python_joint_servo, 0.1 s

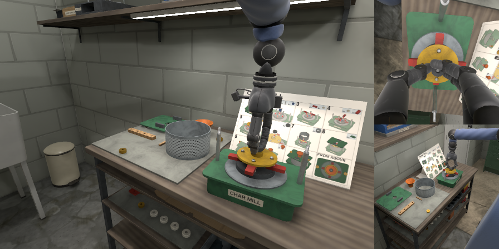R joints 101 47 -109 78 -80 9 101, 876 -466 161, 1 0 -100, 94 34 1, 9, tips 0 -21 176, 15 -5 167, -15 26 179. Torso joints 739. Base. Camera 351 -758 433, 61 71 -35, 76 -65 1
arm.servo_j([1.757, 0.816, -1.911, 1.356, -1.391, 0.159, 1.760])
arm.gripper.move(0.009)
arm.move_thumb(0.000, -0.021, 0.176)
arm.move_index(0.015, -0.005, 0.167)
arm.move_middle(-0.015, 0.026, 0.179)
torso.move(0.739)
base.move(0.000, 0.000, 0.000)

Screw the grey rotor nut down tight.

arm.servo_j([1.759, 0.814, -1.912, 1.345, -1.390, 0.158, 1.752])
arm.gripper.move(0.013)
arm.move_thumb(0.000, -0.023, 0.176)
arm.move_index(0.015, 0.000, 0.168)
arm.move_middle(-0.015, 0.029, 0.179)
